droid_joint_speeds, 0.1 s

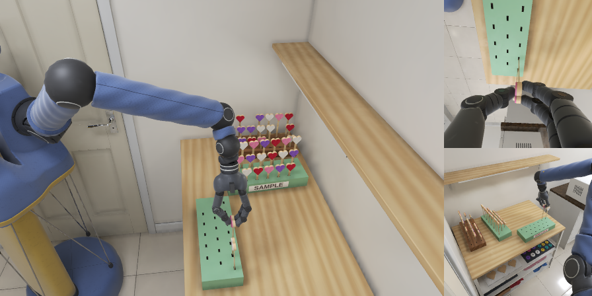R joints 26 134 -65 97 -67 17 124, 111 -1026 267, -26 -21 -94, 58 -81 2, 7, tips 0 -15 176, 15 15 178, -15 15 177. Torso joints 697. Base. Camera -531 -1324 1119, 70 37 -61, 47 -88 0

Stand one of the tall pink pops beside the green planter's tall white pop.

[0.02, -0.04, -0.04, 0.02, 0.03, -0.05, 0.03, 1.00, 0.000, 0.000, 0.000, 0.000, 0.000, 0.000, 0.000, 0.000, 0.000, 0.000, 0.000, 0.000, 0.00]
